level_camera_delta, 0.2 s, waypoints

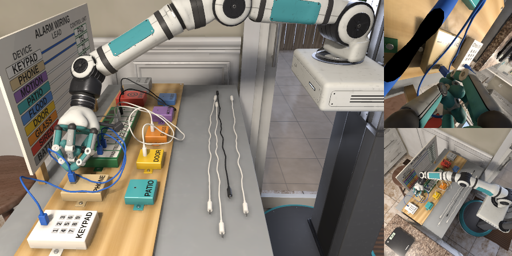R -303 453 619, -10 73 -67, -54 -61 -58, 17, tips 0 32 88, 6 -1 142, -4 -9 126, -5 5 143, 18 4 104. Base. Camera 1377, -1 49 87, 100 1 0

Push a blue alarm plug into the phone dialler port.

R501504501500500500504t500496512i487504491m492493486r509490491l502502491
